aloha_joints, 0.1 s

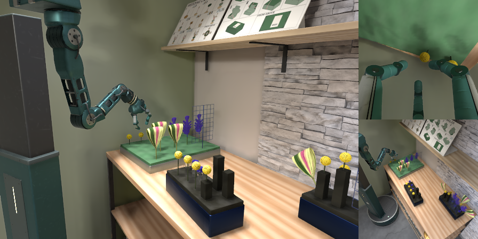R joints -3 5 116 -25 -72 -128, 519 -10 165, 37 11 -92, -68 71 -19, 50, tips 0 -33 152, 29 17 152, -28 16 152. Torso joints 826. Base. Camera -569 -897 489, 85 49 -21, 50 -86 1
[-0.049, 0.080, 2.020, -0.441, -1.253, -2.240, 0.34, 0.000, -0.033, 0.152, 0.029, 0.017, 0.152, -0.028, 0.016, 0.152, 0.826, 0.000, 0.000, 0.000]

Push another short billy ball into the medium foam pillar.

[-0.053, 0.071, 1.982, -0.453, -1.209, -2.215, 0.34, 0.000, -0.033, 0.152, 0.029, 0.017, 0.152, -0.029, 0.016, 0.152, 0.826, 0.000, 0.000, 0.000]
